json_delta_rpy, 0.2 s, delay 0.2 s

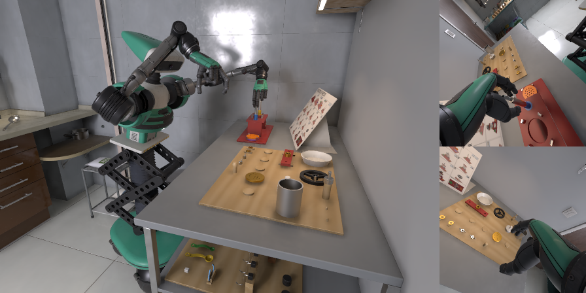R 472 -238 329, 5 0 -100, 100 0 5, 79, tips 15 0 124, 24 93 126, 7 94 125, -10 40 66, -21 39 60. L 556 272 192, 0 0 -100, -8 100 0, 28, tips 14 -25 124, 24 -68 125, 6 -68 125, -10 -41 64, -21 -39 57. Base. Camera 766 -1090 447, -28 90 -35, 95 30 0

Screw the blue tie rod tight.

{"right": {"grip": 0.83}, "left": {"position": {"x": 0.6, "y": 0.5, "z": -0.3}, "rotation": {"roll": -2.8, "pitch": 7.4, "yaw": 19.2}, "little": {"little_x": 0.0, "little_y": -0.3, "little_z": 1.1}}}
